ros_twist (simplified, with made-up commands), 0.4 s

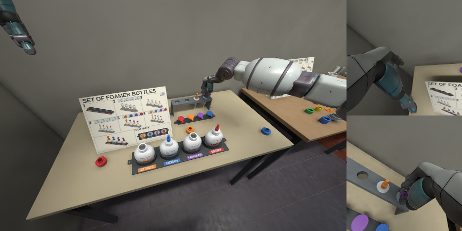R 824 -416 131, 0 0 -100, 100 0 0, 9, tips 21 42 153, 33 71 154, 9 72 154. L 700 300 502, -2 0 -100, -85 -52 1, 119, tips 21 14 152, 30 -130 154, 6 -130 154. Base. Head -14 44. Camera 214 -20 582, 70 -18 -69, -25 -97 0

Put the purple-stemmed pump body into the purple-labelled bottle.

right_twist: {linear: {x: 0.002, y: -0.001, z: 0.020}, angular: {x: 0.00, y: 0.00, z: 0.00}}
right_gripper: {position: 0.000}
right_thumb: {thumb_x: 0.000, thumb_y: 0.000, thumb_z: 0.000}
right_index: {index_x: 0.000, index_y: 0.000, index_z: 0.000}
right_middle: {middle_x: 0.000, middle_y: 0.000, middle_z: 0.000}
left_twist: {linear: {x: 0.000, y: 0.000, z: 0.000}, angular: {x: 0.00, y: 0.00, z: 0.00}}
left_gripper: {position: 0.119}
left_thumb: {thumb_x: 0.000, thumb_y: 0.000, thumb_z: 0.000}
left_index: {index_x: 0.000, index_y: 0.000, index_z: 0.000}
left_middle: {middle_x: 0.000, middle_y: 0.000, middle_z: 0.000}
cmd_vel: {linear: {x: 0.000, y: 0.000}, angular: {z: 0.000}}
head: {pan: 0.00, tilt: 0.00}
